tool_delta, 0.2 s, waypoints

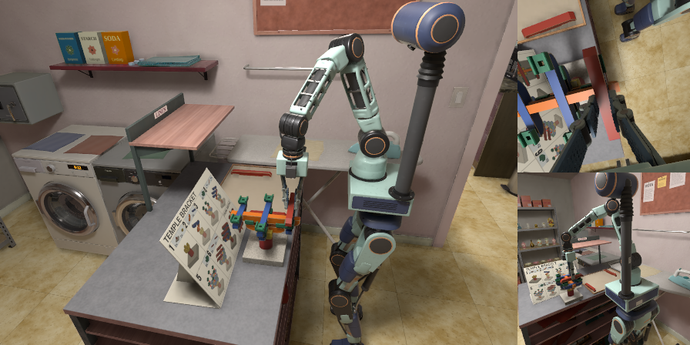R 91 610 846, 0 100 1, 98 0 -20, 19. Base. Camera 844, -2 50 87, 100 3 0

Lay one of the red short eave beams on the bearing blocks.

R500500499500500500491 B500500500
